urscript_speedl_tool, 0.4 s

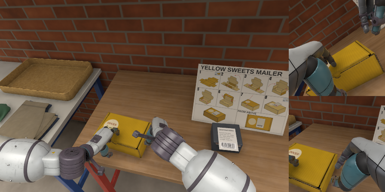R -70 700 461, -44 88 16, 33 0 94, 11, tips 21 36 153, 23 80 155, 9 55 93. L -238 751 477, 13 93 35, -33 37 -87, 51, tips 22 -9 153, 22 -105 154, 8 -54 93. Base. Camera 835, -9 69 71, 99 12 0

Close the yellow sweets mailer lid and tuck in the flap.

speedl(in_tool([0.000, 0.000, 0.000, 0.00, 0.00, 0.00]), a=5) # right
rq_move(231) # right
set_thumb([0.000, 0.000, 0.000]) # right
set_index([0.000, 0.000, 0.000]) # right
set_middle([0.000, 0.000, 0.000]) # right
speedl(in_tool([-0.001, 0.013, 0.028, 0.04, 0.00, 0.00]), a=5) # left
rq_move(148) # left
set_thumb([0.000, 0.000, 0.000]) # left
set_index([0.000, 0.000, 0.000]) # left
set_middle([0.000, 0.000, 0.000]) # left
set_base([0.000, 0.000, 0.000])
